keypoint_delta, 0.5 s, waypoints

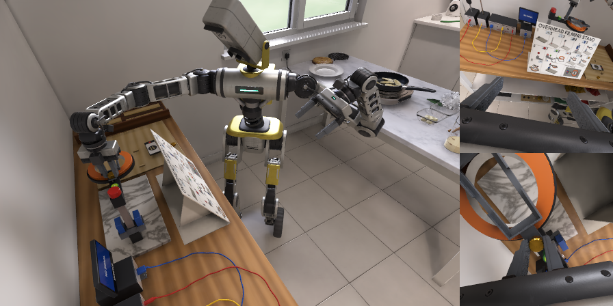R -445 586 625, 0 100 0, 99 0 11, 24. L 236 469 698, -77 59 -23, -34 -8 94, 110. Base. Camera 849, -3 64 77, 100 5 0

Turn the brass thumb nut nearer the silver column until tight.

R500499499490500500510500503 L500500500 B500500500
